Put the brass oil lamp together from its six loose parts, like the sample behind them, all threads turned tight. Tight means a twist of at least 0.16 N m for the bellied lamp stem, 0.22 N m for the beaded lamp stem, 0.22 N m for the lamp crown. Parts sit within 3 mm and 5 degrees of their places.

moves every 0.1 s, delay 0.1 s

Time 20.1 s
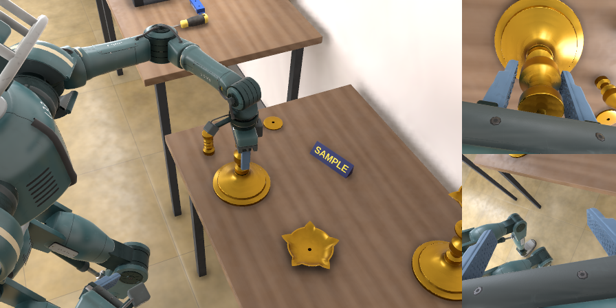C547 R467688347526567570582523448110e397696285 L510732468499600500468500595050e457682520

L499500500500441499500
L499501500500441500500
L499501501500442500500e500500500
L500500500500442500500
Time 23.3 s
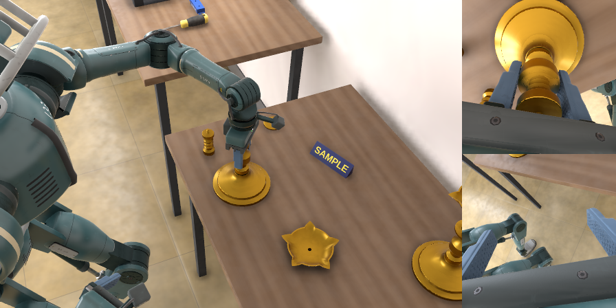C547 R467688347526567570582523448110e397696285 L510733468499600499456499410043e457685519

L499500501500559501500
L499500501500559501500
L499500501500559501500
L499500501500559501500
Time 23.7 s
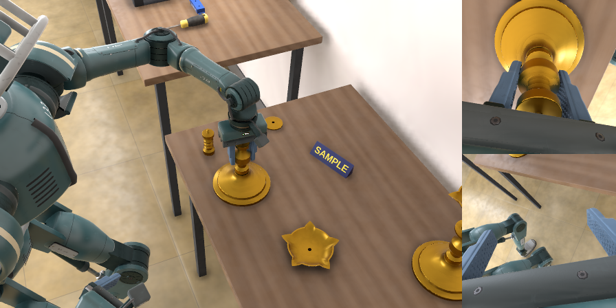C547 R467688347526567570582523448110e397696285 L510733468500600499402499479042e457684520

L500500501500559501500
L500500501501559501500
L500500501501559501500
L500500501501558501500
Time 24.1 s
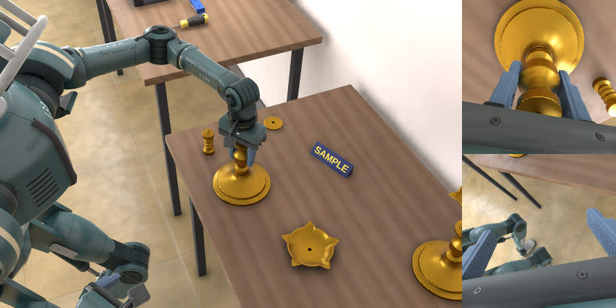C547 R467688347526567570582523448110e397696285 L510733468500600499423501564042e457682520

L500500501501559501500
L500500501501559501500
L500500501501555501500
L500500501501534500500
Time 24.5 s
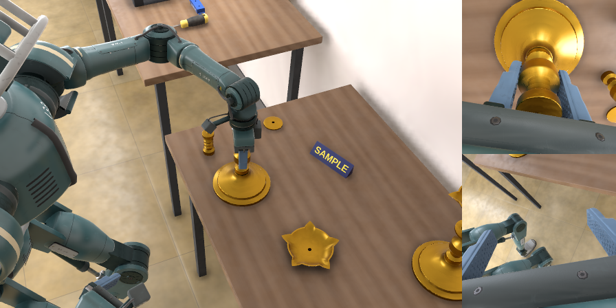C547 R467688347526567570582523448110e397696285 L509733468499600498501502600042e457681520

L500500500501512500500
hold
hold
L500500501501475500510
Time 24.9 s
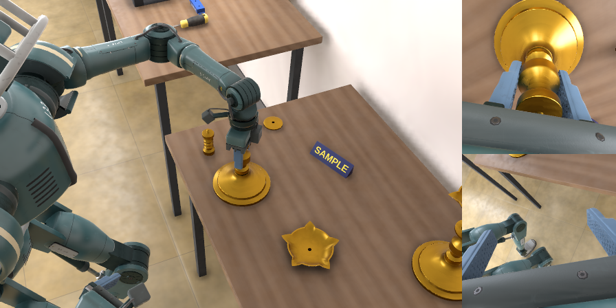C547 R467688347526567570582523448110e397696285 L509733468499600499531501595042e457681520

L500500501501450500508
L500500501501442499500
L500501499501441499500
L500501499500441500500e500500500
